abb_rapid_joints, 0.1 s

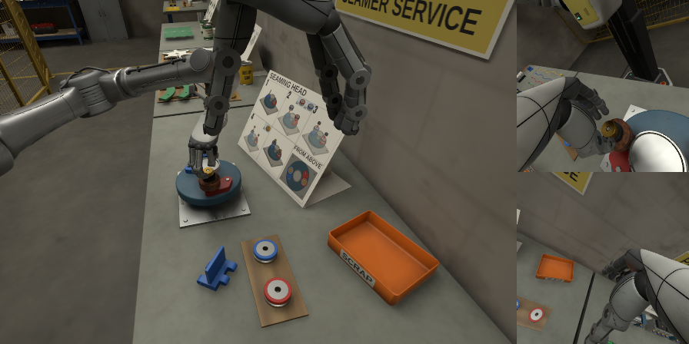R joints 121 28 -65 65 -99 97 -118, 602 116 1333, 0 0 -100, 100 0 0, 104, tips 9 -10 133, 25 112 135, 7 113 135, -11 113 131. L joints 29 83 -15 98 126 -104 -86, 472 490 1013, 0 0 -100, 40 92 0, 40, tips 14 -23 134, 25 -78 135, 6 -79 135, -11 -43 71. Torso joints 710. Camera 566 -137 1457, 5 80 -60, 100 -8 -2
T_ROB_R: MoveAbsJ [120.6,28.0,-65.5,65.0,-98.6,96.6,-117.7], vmax, fine, tool0;
T_ROB_R: g_MoveTo 103.7;
T_ROB_R: Set_thumb [8.8,-9.9,133.1];
T_ROB_R: Set_index [24.9,112.2,134.9];
T_ROB_R: Set_middle [6.5,112.7,135.3];
T_ROB_R: Set_ring [-11.4,113.1,131.4];
T_ROB_L: MoveAbsJ [29.1,83.4,-14.5,98.0,125.9,-103.6,-85.8], vmax, fine, tool0;
T_ROB_L: g_MoveTo 39.7;
T_ROB_L: Set_thumb [14.0,-22.7,134.4];
T_ROB_L: Set_index [25.4,-78.3,135.2];
T_ROB_L: Set_middle [6.4,-78.9,135.0];
T_ROB_L: Set_ring [-11.0,-43.4,71.0];
Set_torso [710.3];

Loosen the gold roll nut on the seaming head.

T_ROB_R: MoveAbsJ [120.6,28.0,-65.4,64.9,-98.5,96.6,-117.8], vmax, fine, tool0;
T_ROB_L: MoveAbsJ [34.3,83.5,-22.4,96.9,126.1,-106.0,-94.1], vmax, fine, tool0;
T_ROB_L: g_MoveTo 40.0;
T_ROB_L: Set_thumb [14.2,-22.4,134.5];
T_ROB_L: Set_index [25.1,-79.0,135.6];
T_ROB_L: Set_middle [6.4,-79.0,135.1];
T_ROB_L: Set_ring [-11.0,-42.8,70.7];
Set_torso [709.2];
